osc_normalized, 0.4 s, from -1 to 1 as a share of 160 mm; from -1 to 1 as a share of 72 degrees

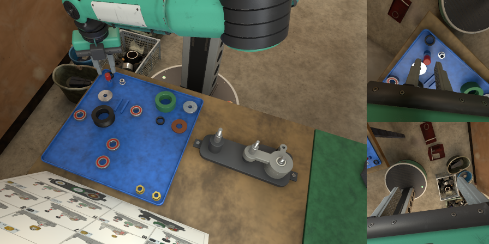R 398 -381 1161, 0 0 -100, 0 -100 0, 110. L 449 -86 915, 0 0 -100, -60 80 0, 26. Camera 822 317 1472, -48 -20 -85, -44 89 4

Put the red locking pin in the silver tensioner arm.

[0.000, 0.000, 0.000, 0.000, 0.000, 0.000, -1.00, 0.008, 0.004, -0.074, 0.000, 0.000, 0.000, 0.52]
